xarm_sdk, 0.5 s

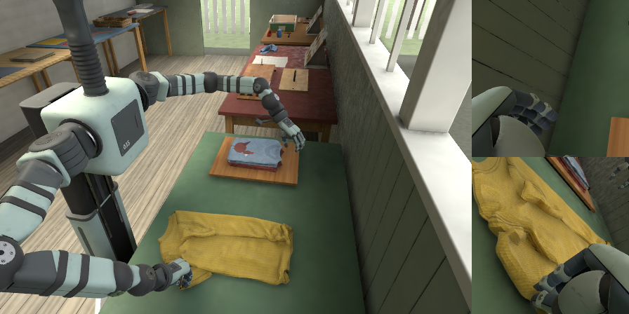R 342 -243 827, 4 9 -100, 38 92 10, 0, tips 13 33 104, 18 41 105, 3 38 105, -11 38 102. L 613 325 963, 18 0 -98, -80 58 -15, 44, tips 13 -11 104, 18 -68 105, 3 -68 105, -10 -68 102. Base. Camera 621 -679 1610, -19 80 -58, 98 22 -2
right.set_servo_cartesian([342.0, -243.1, 827.1, 174.4, 0.4, 157.3])
right.set_gripper_position(0)
right.move_thumb(12.5, 32.6, 104.4)
right.move_index(18.1, 41.3, 105.2)
right.move_middle(3.1, 37.9, 105.2)
right.move_ring(-10.7, 38.4, 102.4)
left.set_servo_cartesian([612.8, 324.6, 963.3, -171.6, 5.7, -124.9])
left.set_gripper_position(462)
left.move_thumb(12.5, -11.3, 104.4)
left.move_index(17.6, -67.7, 105.3)
left.move_middle(3.0, -67.8, 105.4)
left.move_ring(-10.2, -68.1, 102.4)
base.move(0.0, 0.0, 0.0)

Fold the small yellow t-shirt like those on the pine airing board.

right.set_servo_cartesian([328.6, -264.7, 853.1, 176.4, 0.5, 158.3])
right.set_gripper_position(5)
right.move_thumb(17.8, 67.7, 82.4)
right.move_index(14.9, 19.4, 93.3)
right.move_middle(4.9, 27.1, 98.8)
left.set_servo_cartesian([612.3, 324.6, 963.4, -171.6, 5.7, -124.9])
left.set_gripper_position(466)
left.move_thumb(12.7, -10.6, 104.4)
left.move_index(17.6, -67.9, 105.3)
left.move_middle(3.1, -67.9, 105.4)
left.move_ring(-10.2, -68.3, 102.4)
base.move(0.1, -0.1, 0.0)
